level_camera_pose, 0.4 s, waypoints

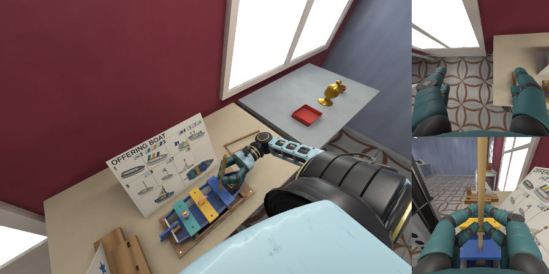R 64 551 271, -78 19 -59, -61 -2 79, 3, tips 19 -8 131, 19 11 131, -19 10 131, -19 -9 131. L -568 260 -59, -37 89 28, 78 13 61, 112, tips 19 66 131, 19 -66 131, -19 -66 131, -19 66 131. Base. Camera 757, 0 76 65, 100 0 0
R516638318422519441439498579003t500500500i500500500m500500500r500500500 L358565235463589528578513561112t500500500i500500500m500500500r500500500 B500500500

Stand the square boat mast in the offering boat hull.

R516638318422519441439498580000t500512495i500479489m500478489r500519490 L359568237461588526573512567102t500488500i500512500m500512500r500488500
